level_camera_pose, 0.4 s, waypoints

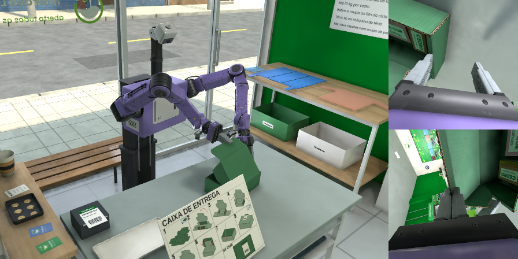R 209 786 1481, 73 22 -65, -16 98 15, 6. L 322 916 1552, 17 87 -47, 63 27 73, 80. Base. Camera 1001, 2 44 90, 100 -5 0
R552697620573522435484598515006 L581729638517587453563527573080 B500500500

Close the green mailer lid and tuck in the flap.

R553704620571468437524595479000 L580731638518588456564524573080
